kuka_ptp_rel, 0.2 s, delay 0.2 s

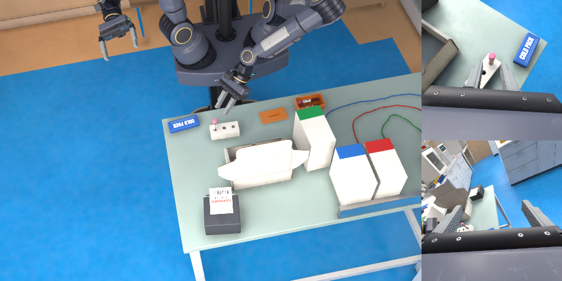R joints 70 -19 -37 131 59 90 63, 186 -415 322, 96 7 -28, -3 -94 -34, 110. L joints 1 47 43 128 58 -27 80, 371 -90 130, 35 -57 -74, -86 -52 -1, 32. Torso joints 578. Base. Camera 1555 -244 1659, -57 5 -82, 17 98 -6

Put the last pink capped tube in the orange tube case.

L: PTP_REL {A1 -0.82, A2 3.87, A3 -0.91, A4 -2.43, A5 -2.36, A6 -1.18, A7 0.47}
